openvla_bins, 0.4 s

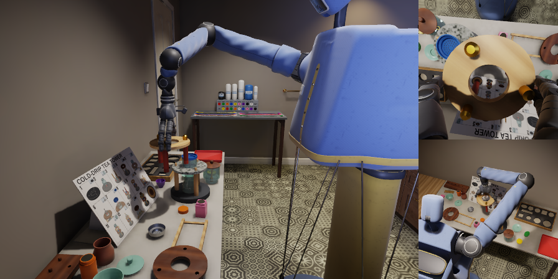R -180 9 1173, 1 96 28, -5 28 -96, 152, tips 0 -100 170, 15 100 171, -15 100 171. Base. Camera 661, -1 -96 -27

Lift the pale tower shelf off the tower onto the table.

103 185 99 130 178 142 255 128 128 128 128 128 128 128 128 128 128 128 128
